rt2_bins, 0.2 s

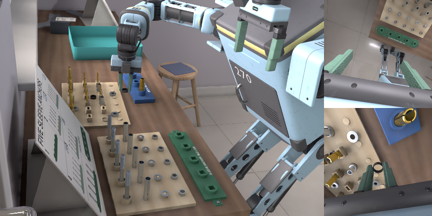R 465 -289 85, 1 1 -100, -93 37 0, 23. L 368 278 419, 0 0 -100, 0 -100 0, 110. Base. Camera 907 907 689, -40 -79 -47, -91 41 9

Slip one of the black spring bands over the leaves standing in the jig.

0 92 107 149 127 128 127 254 128 128 128 128 128 128 0 128 128 128
